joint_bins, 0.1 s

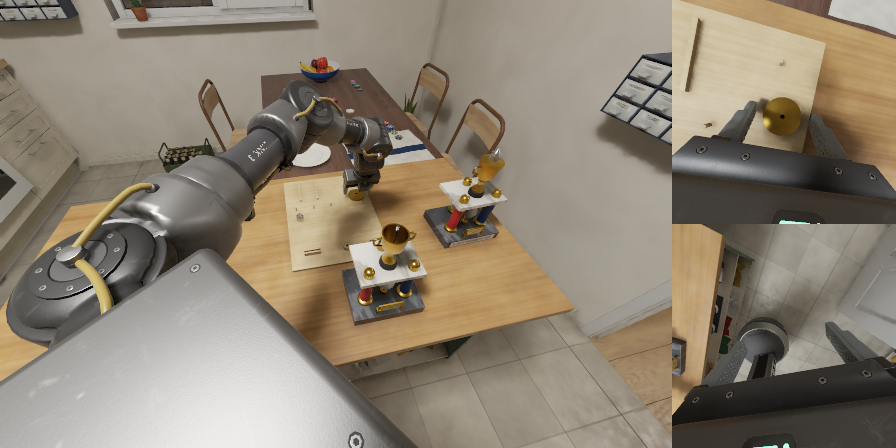R joints 127 40 -128 101 -72 25 145, 527 -352 265, 0 0 -100, 0 -100 0, 110. L joints 91 27 -132 55 -53 -3 -2, 695 458 42, 27 34 -90, 79 -61 1, 74. Torso joints 763. Base. Head 41 48. Camera 110 51 638, 51 44 -74, 65 -76 0

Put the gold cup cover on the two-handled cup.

128 128 128 128 128 128 128 255 125 128 131 126 128 126 126 171 128 128 128 128 128 128
